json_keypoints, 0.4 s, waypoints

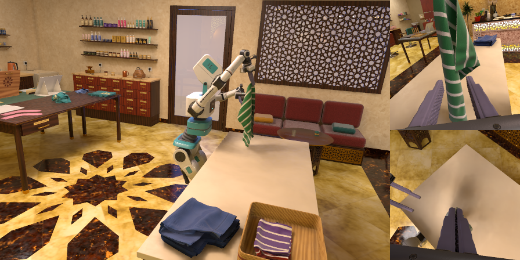R 476 -53 553, 32 32 -89, 56 -82 -10, 2. L 411 117 353, 30 -91 -28, -95 -31 0, 46. Base. Camera 628 -2376 857, -24 92 -30, 96 27 5
{"right": {"points": [437.7, -91.9, 660.3, 469.7, -44.0, 554.5, 482.0, -62.1, 552.3]}, "left": {"points": [375.1, 226.1, 386.8, 379.8, 106.4, 353.2, 442.3, 127.0, 353.1]}, "base": [0.0, 0.0, 0.000]}

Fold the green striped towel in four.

{"right": {"points": [437.7, -91.9, 660.4, 470.2, -44.8, 554.5, 481.4, -61.2, 552.5]}, "base": [0.2, 0.0, 0.000]}
